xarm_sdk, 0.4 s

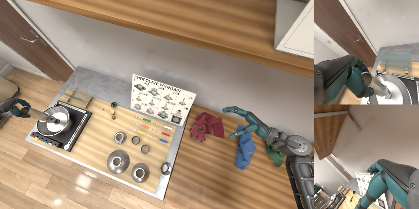R 357 -309 424, -1 94 -34, 100 1 1, 96, tips 15 -12 123, 21 106 124, 4 106 125, -13 107 122. L 446 682 323, 0 0 -100, -91 -42 0, 40, tips 15 -17 124, 23 -71 125, 7 -73 125, -11 -44 55. Base. Head 0 68. Camera 217 0 984, 37 0 -93, 0 -100 0
right.set_servo_cartesian([356.9, -308.9, 424.4, 177.9, -70.0, 92.7])
right.set_gripper_position(850)
right.move_thumb(15.0, -12.0, 123.1)
right.move_index(21.1, 105.6, 124.2)
right.move_middle(4.0, 106.3, 125.3)
right.move_ring(-12.5, 106.7, 121.6)
left.set_servo_cartesian([446.5, 682.1, 323.3, 180.0, -0.1, -65.2])
left.set_gripper_position(353)
left.move_thumb(14.5, -17.2, 124.4)
left.move_index(23.2, -71.2, 125.4)
left.move_middle(7.5, -72.8, 125.3)
left.move_ring(-10.8, -43.6, 55.4)
base.move(0.0, 0.0, 0.0)
head.move(-0.1, 68.2)

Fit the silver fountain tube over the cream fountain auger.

right.set_servo_cartesian([357.3, -309.0, 424.5, 177.9, -70.0, 92.8])
right.move_thumb(14.9, -12.0, 123.1)
left.set_servo_cartesian([447.0, 682.2, 307.6, 179.8, 0.6, -65.2])
left.set_gripper_position(221)
left.move_thumb(17.0, -49.4, 115.4)
left.move_index(21.1, -54.3, 120.5)
left.move_middle(6.7, -56.9, 119.5)
left.move_ring(-10.3, -43.0, 55.6)
base.move(0.0, 0.1, 0.0)
head.move(-0.3, 68.2)
